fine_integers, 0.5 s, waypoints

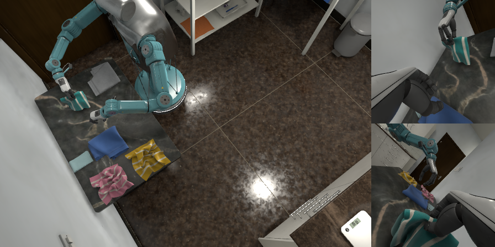R 619 92 893, 7 39 -92, 17 90 39, 1, tips 15 32 124, 20 46 124, 5 49 125. L 560 330 902, 8 -4 -100, -86 51 -8, 26, tips 15 -26 124, 21 -68 125, 4 -68 125. Base. Camera 483 1157 2409, -20 -31 -93, -81 59 -3
61873,9172,89323,2816,30343,6195,92,1456,3159,12450,2028,4598,12414,467,4903,12490,55981,33000,90187,-15355,26854,-1095,2638,1500,-2626,12426,2120,-6764,12488,402,-6763,12514,0,0,0

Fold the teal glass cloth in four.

61605,6195,86581,2748,29556,8787,0,1634,4341,12125,1983,4059,12200,475,4673,12380,56008,32977,90179,-15351,26860,-1064,2630,1498,-2637,12426,2124,-6770,12486,409,-6750,12453,2,1,-1
